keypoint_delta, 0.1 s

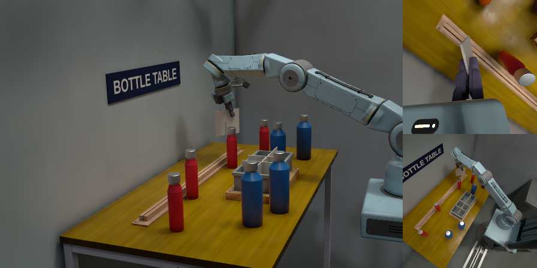R 103 331 1840, 28 95 16, 49 0 -87, 2. Base. Camera 515, -1 22 98, 100 4 0

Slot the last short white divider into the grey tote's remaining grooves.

R501496494511500486501500491 B500500500
